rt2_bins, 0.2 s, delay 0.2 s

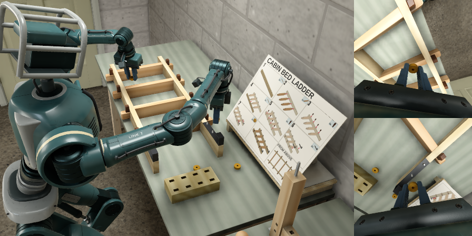R 585 -31 133, 0 0 -100, 51 86 0, 23. L 364 365 135, 13 14 -98, -74 67 0, 22. Base. Camera 66 -1011 964, 28 75 -60, 94 -35 0

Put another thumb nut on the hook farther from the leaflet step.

0 126 143 125 128 128 150 252 123 91 128 127 128 127 255 128 128 128
